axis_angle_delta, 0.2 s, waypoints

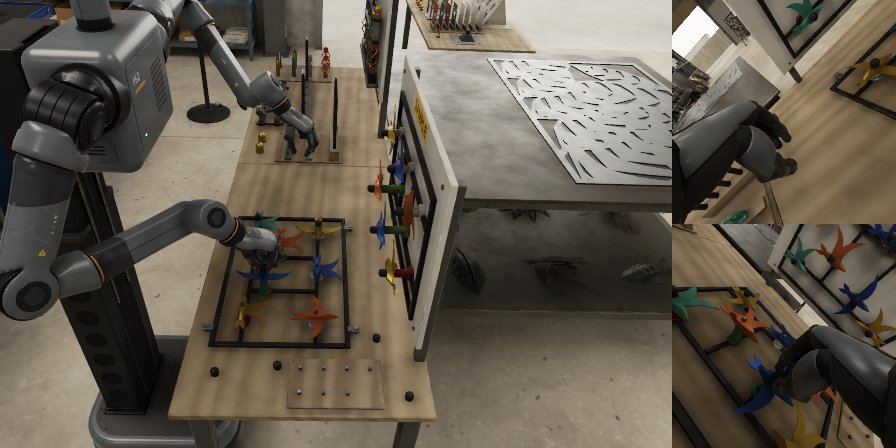R 347 -87 99, 3 7 -100, 94 34 5, 10, tips 16 32 124, 25 59 125, 6 58 124, -14 43 56. L 414 400 135, 1 1 -100, -99 17 0, 26, tips 16 -26 124, 25 -68 125, 6 -68 124, -13 -40 66. Base. Camera 485 -966 913, 3 79 -62, 100 -1 4

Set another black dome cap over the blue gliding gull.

right position: 0.0 0.0 -0.5; gripper: 1.1; thumb: 0.0 -0.1 0.0; index: 0.0 0.1 0.0; middle: 0.0 0.1 0.0; ring: 0.0 0.0 0.0
left position: 0.0 0.0 0.0; gripper: 2.6; thumb: 0.0 -0.1 0.0; index: 0.0 0.0 0.0; middle: 0.0 0.0 0.0; ring: 0.0 0.0 0.0
base: 0.0 0.0 0.0
